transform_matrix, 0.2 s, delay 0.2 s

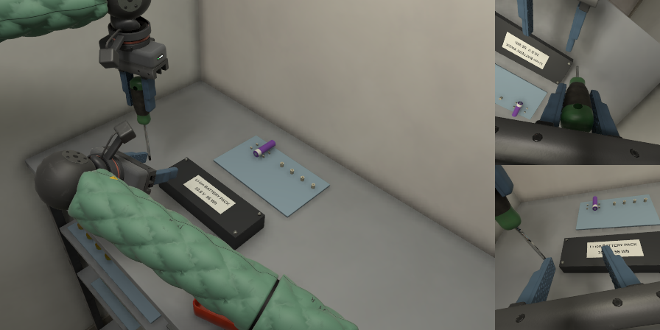R 798 4 136, 79 -36 -50, -42 -91 -1, 66. L 872 47 227, 0 0 -100, 30 95 0, 32. Base. Camera 208 -237 698, 74 8 -67, 14 -99 4
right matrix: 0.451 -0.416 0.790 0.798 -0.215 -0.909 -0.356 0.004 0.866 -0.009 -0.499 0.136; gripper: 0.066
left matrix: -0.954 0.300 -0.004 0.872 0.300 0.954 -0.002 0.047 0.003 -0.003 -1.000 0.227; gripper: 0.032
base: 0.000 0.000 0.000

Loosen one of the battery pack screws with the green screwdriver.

right matrix: 0.529 -0.583 0.616 0.802 -0.384 -0.812 -0.439 -0.065 0.757 -0.004 -0.654 0.086; gripper: 0.103
left matrix: -0.954 0.300 -0.002 0.872 0.300 0.954 -0.001 0.047 0.001 -0.001 -1.000 0.228; gripper: 0.000
